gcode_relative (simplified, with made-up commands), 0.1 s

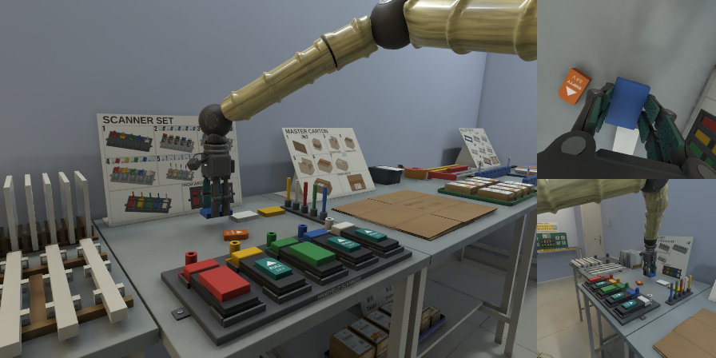R 880 -142 57, 1 0 -100, 98 -20 1, 49. Base. Camera 187 332 297, 71 -68 -19, -69 -72 2

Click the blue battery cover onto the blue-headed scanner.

G91 G1 X-17.2 Y-4.4 Z1.9 A0.1 B0.2 C-4.1 S41.1
